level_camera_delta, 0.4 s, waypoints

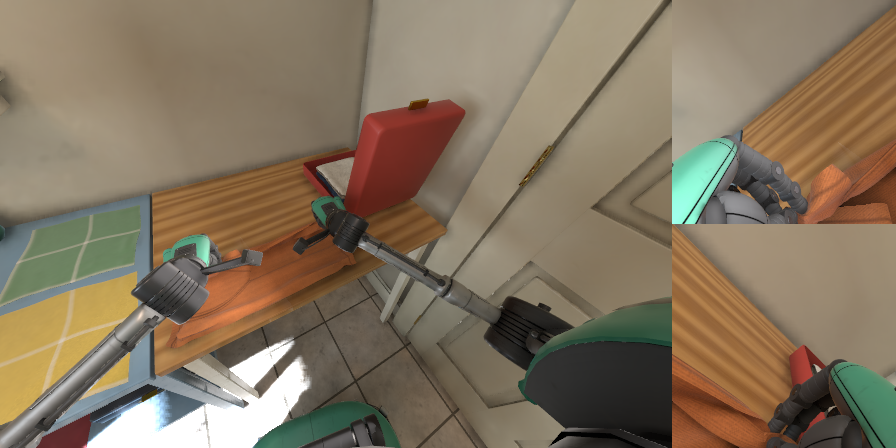R -22 463 461, -4 90 43, -42 -41 81, 0, tips 16 42 123, 22 58 126, 4 57 126, -12 50 122, -27 52 110. L -254 428 281, -13 96 26, 46 29 -84, 0, tips 15 -47 121, 27 -52 125, 4 -54 125, -13 -49 122, -28 -50 110. Base. Head -17 38. Camera 1280, 3 71 70, 100 -4 0

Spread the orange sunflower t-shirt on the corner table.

R503505497504498502500t500511495i498490496m500494497r500500500l500501500 L509517486502496502501t504475486i493515493m501509496r500500500l500499500 B500501500 E501500
